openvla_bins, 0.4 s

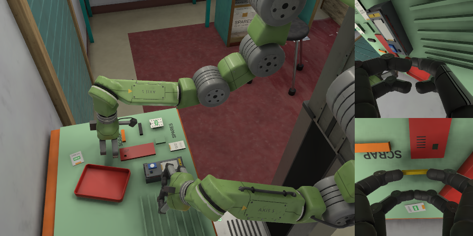R -231 103 1011, -13 70 70, 21 71 -67, 33, tips 18 -23 131, 18 26 131, -18 6 130, -18 -6 130. L -35 198 851, -43 13 89, -16 96 -21, 0, tips 1 0 147, 18 -11 108, -18 -11 109, -18 11 109. Base. Camera 1664, -2 -68 -73

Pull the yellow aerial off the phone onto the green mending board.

129 136 137 127 129 129 35 128 125 129 128 132 130 128 130 129 128 126 129 128 128 128 128 128 128 0 128 128 128 128 128 128 128 128 128 128 128 128 128 128 128
